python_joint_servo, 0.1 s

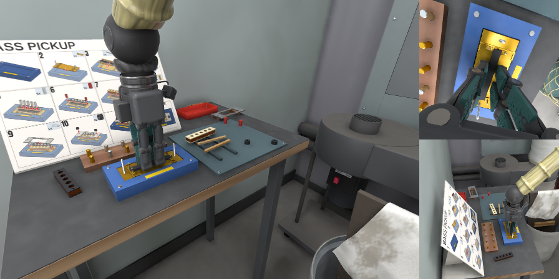R joints 141 2 -7 94 4 -47 -84, 798 -303 38, 0 -1 -100, -97 25 0, 16. Torso joints 496. Camera 455 -71 274, 55 -71 -44, -79 -62 1
arm.servo_j([2.460, 0.030, -0.123, 1.638, 0.062, -0.824, -1.469])
arm.gripper.move(0.016)
torso.move(0.496)

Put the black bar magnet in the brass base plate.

arm.servo_j([2.486, 0.036, -0.128, 1.633, 0.054, -0.853, -1.472])
